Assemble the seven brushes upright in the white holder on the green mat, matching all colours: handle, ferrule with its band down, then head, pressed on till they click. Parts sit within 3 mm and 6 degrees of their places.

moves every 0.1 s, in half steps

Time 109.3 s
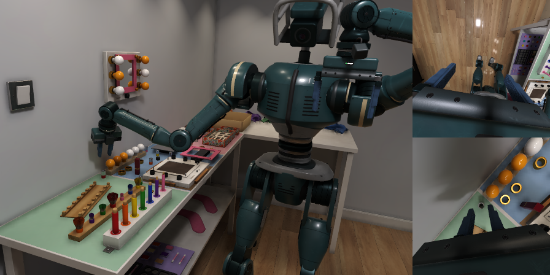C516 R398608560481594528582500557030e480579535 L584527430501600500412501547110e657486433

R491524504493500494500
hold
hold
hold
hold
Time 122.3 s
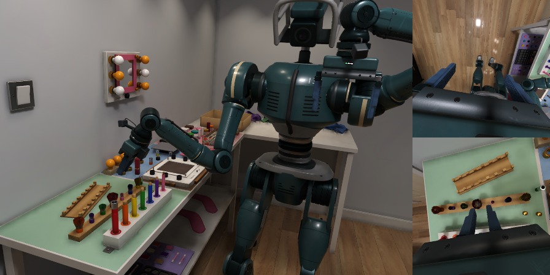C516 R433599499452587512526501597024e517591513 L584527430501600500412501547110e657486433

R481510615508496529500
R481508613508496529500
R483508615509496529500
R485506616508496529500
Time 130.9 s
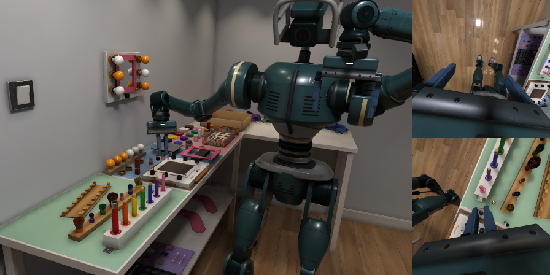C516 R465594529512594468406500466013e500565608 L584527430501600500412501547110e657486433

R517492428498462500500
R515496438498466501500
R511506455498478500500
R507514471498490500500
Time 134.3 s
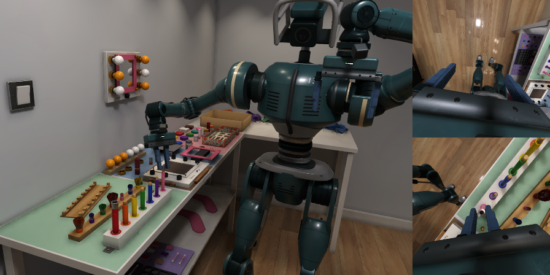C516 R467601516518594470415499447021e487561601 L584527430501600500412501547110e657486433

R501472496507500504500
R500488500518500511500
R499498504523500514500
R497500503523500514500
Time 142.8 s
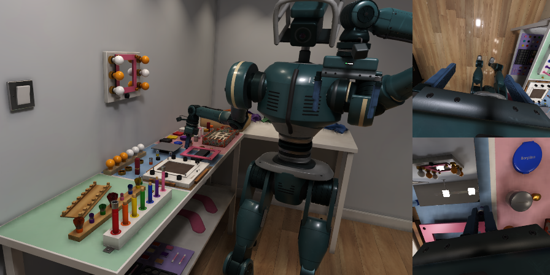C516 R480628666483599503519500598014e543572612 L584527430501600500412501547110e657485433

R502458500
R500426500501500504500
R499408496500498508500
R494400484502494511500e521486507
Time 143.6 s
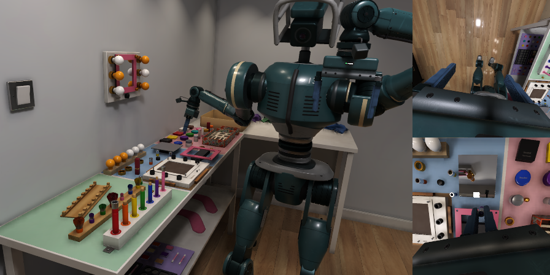C516 R477601657474597501508501600014e550569613 L584527430501600500412501547110e657486433

R464482401497460505500
R465484399497460505500
R465484399497460505500
R465482397497460505500
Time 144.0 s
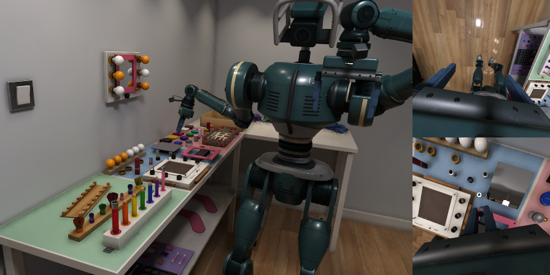C516 R469597634472595491476502597014e550571612 L584527430501600500412501547110e657486433

R465482399497460505500e474514496
R465482399497460505500e468514496
R465482399497460503500e464510497
R467482399497460503500
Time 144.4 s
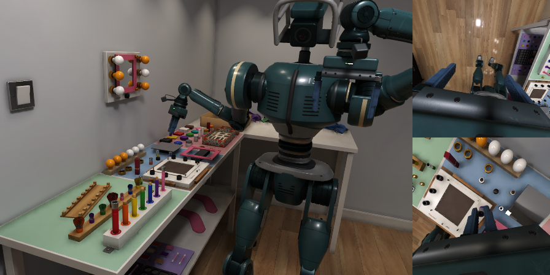C516 R461593613473594481449502586014e544573611 L584527430501600500412501547110e657486433

R467484399495460505500
R467484399495460505500
R468482402497462505500
R474482401497462505500
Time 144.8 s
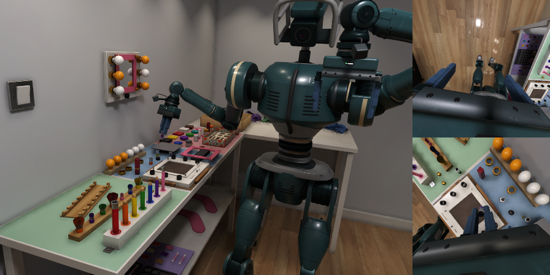C516 R454590592477593472427502568014e534574611 L584527430501600500412501547110e657485433

R479484400497462505500
R483486399497460505500
R487488400499460506500e448488502
R494490398501462504500e446472510
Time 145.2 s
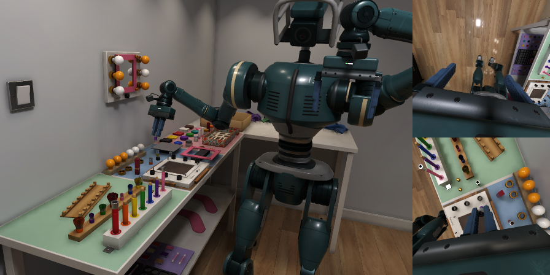C516 R450587574482592465412501548014e523573611 L584527430501600500412501547110e657485433

R501492393506462501500e435470505
R508494391508462500500
R514496392511464498500
R520498392513464499500
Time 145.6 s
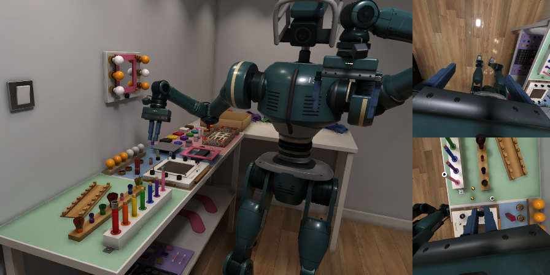C516 R451586548492594467402498519014e508567610 L584527430501600500412501547110e657485433

R526498391512462501500
R528500392512462501500
R531500390513462499500
R531500390513464499500
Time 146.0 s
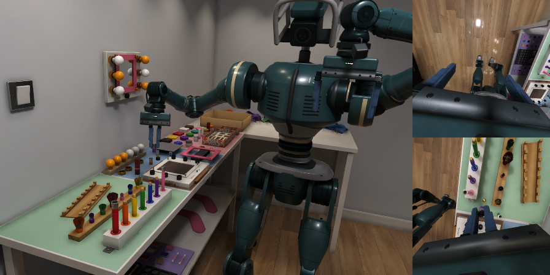C516 R457586525500597475400498491014e487558603 L584527430501600500412501547110e657485433

R530502392511464498500
R524518407508470500500
R519534429506476499500
R510544459504486499500
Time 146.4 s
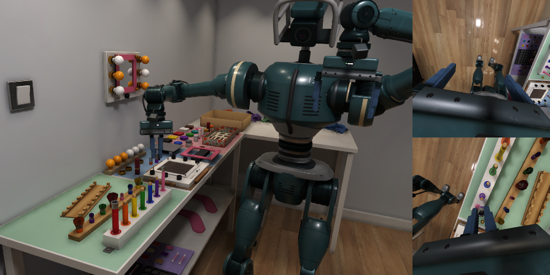C516 R462590506505599484405500469014e469538590 L584527430501600500412501547110e657485433

R502542482
R499528496
hold
hold
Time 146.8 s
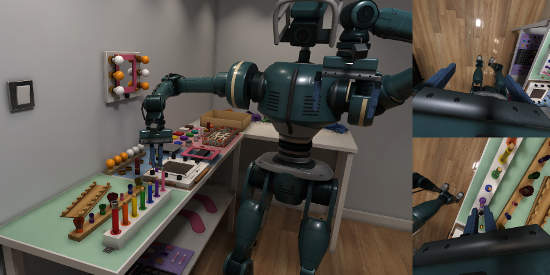C516 R462596504506599485406500467014e466533587 L584527430501600500412501547110e657485433

hold
hold
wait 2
R502512499
R502522499
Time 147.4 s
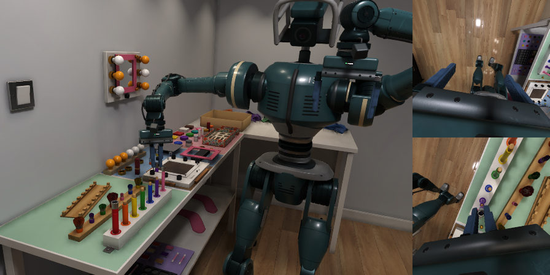C516 R462597504506599485406500467014e466533587 L584527430501600500412501547110e657485433

R500524498
R500520500
R500518500
R500516500
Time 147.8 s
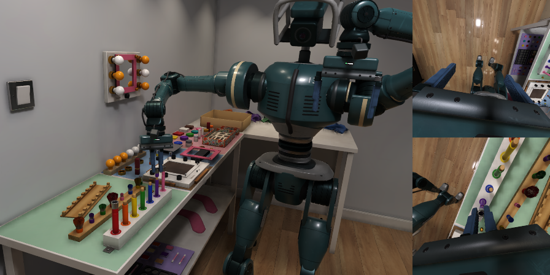C516 R463601504506599485406500467014e465531585 L584527430501600500412501547110e657485433

R498514500
R500514500
R500510500
hold
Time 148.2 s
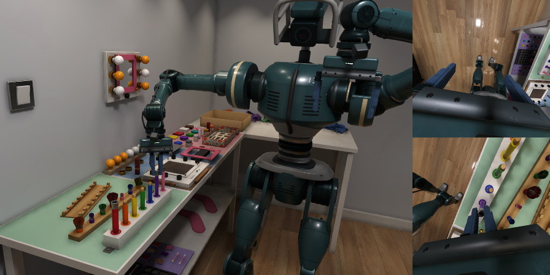C516 R462603504506599484406500467014e465529584 L584527430501600500412501547110e657485433

hold
hold
R500500500
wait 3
R500500500500500500510
R500500500500500500508
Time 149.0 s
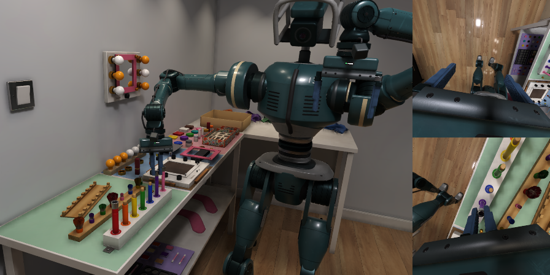C516 R462603504506599485406500467014e465529584 L584527430501600500412501547110e657485433

hold
hold
R500494500
R500478500
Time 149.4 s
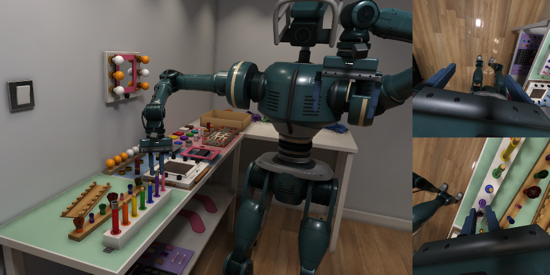C516 R462603504506599485406500467022e465529585 L584527430501600500412501547110e657485433

R502470500504500501500
R500476502515500506500
R499490504520500509500
hold
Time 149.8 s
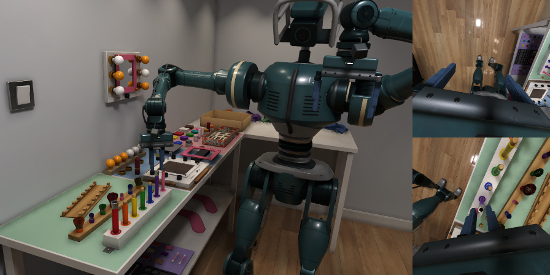C516 R462598504502600493406500467022e463521580 L584527430501600500412501547110e657485433

R500500502504500501500
hold
R500500500500500500478
R500500498
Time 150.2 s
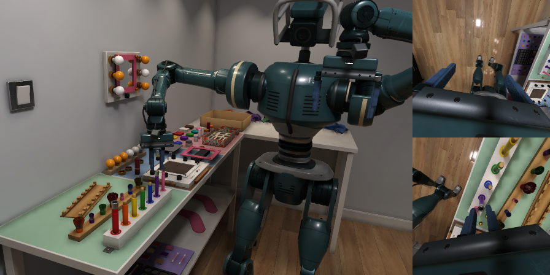C516 R462598504502600495406500467022e462519578 L584527430501600500412501547110e657485433

hold
hold
hold
hold
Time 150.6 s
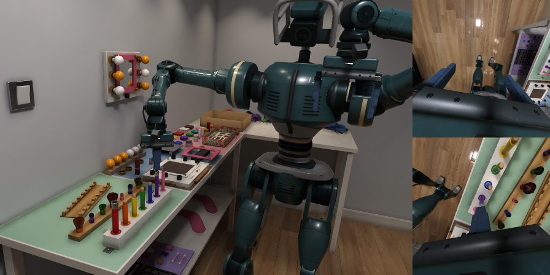C516 R462598504502600494406500467000e462519578 L584527430501600500412501547110e657485433

R500504500
R500512500
R500522502
R500526500
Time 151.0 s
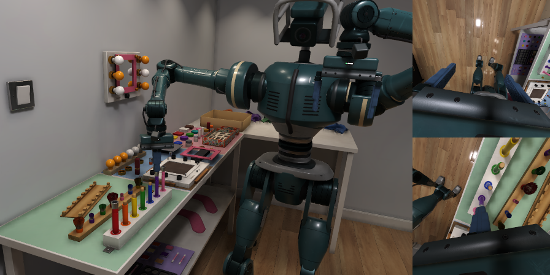C516 R462600504502600494406500467000e462518577 L584527430501600500412501547110e657485433

R500532502
hold
hold
hold
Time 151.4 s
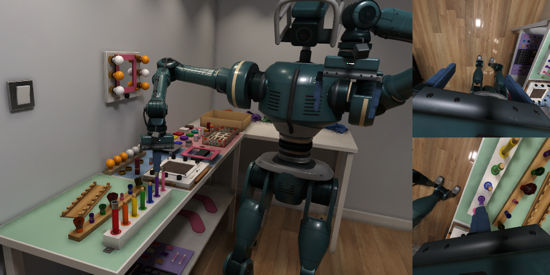C516 R462600503501600494406499466000e462517576 L585527430501600500412501547110e657485433

hold
R501512504
R498494510500500498526
R491484522498504500500
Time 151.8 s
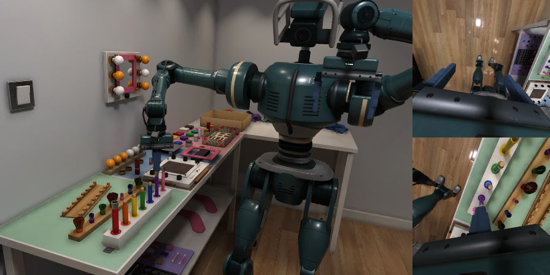C516 R462599505502600495406500467003e462519578 L584528430501600500412501547110e657486433

R487480538496510499500e539636577
R483486555494516499500e560656576
R471496579494524499500e580634577
R462504600494530501500e593604574
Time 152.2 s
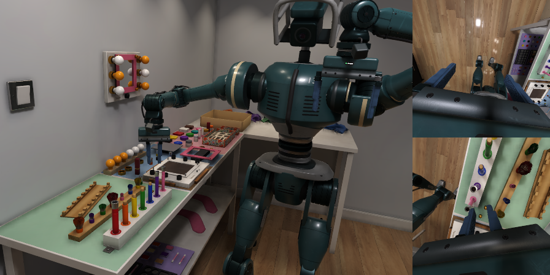C516 R457597518502599490402500480026e473547594 L584527430501600500412501547110e657486433

R458506613494532501500
R460506616494532501500
R464506615494532501500
R470508614494532501500
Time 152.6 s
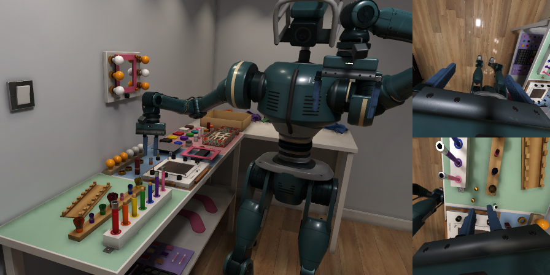C516 R450598538499599485400499500026e494561606 L584527430501600500412501547110e657485433

R478508616494534501500
R485508616496536501500
R494510612496536501500e580526519
R500512609495538503500
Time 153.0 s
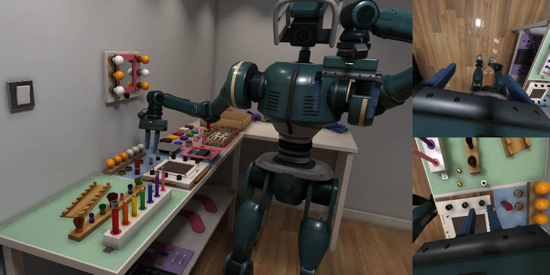C516 R447599562495598481403499525026e511566612 L584527430501600500412501547110e657485433

R509512609497540503500
R515512610497540503500
R520512612497540503500
R523514610497540503500
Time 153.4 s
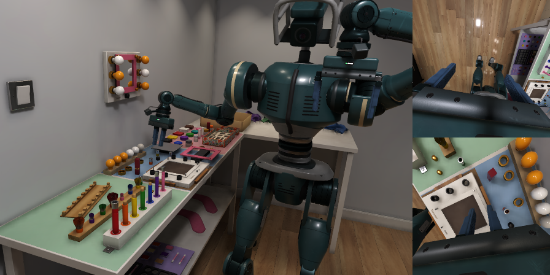C516 R451602588486597481416498554026e528569614 L584527430501600500412501547110e657485433

R525514611497538503500
R526514613496540501500
R526512613495540503500
R525514611497540503500
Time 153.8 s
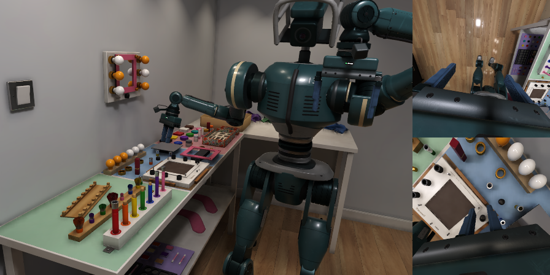C516 R457605612478596483435499576026e541569614 L584527430501600500412501547110e657485433

R524518607497538503500e528512486
R522530596498536500500e514516485
R516558570504524491500
R507576547510514484500
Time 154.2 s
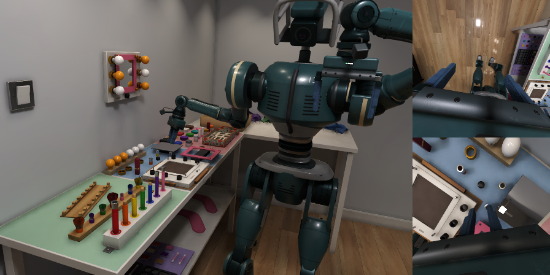C516 R461611629477596487452500588026e544571612 L584527430501600500412501547110e657485433

R501570523510504484500
R500550508507502489500
R500524500503500495500
hold
